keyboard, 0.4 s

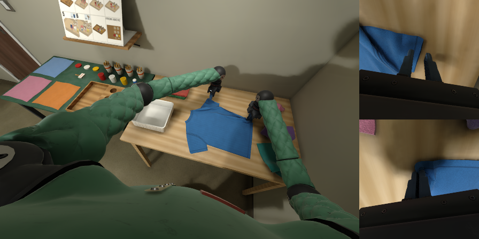R 477 799 531, 0 100 0, -5 0 -100, 3. L 238 775 712, 0 100 0, 58 0 82, 23. Base. Camera 1602, 0 84 55, 100 0 0

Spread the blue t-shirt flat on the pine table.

R> x3 L> a1 f7
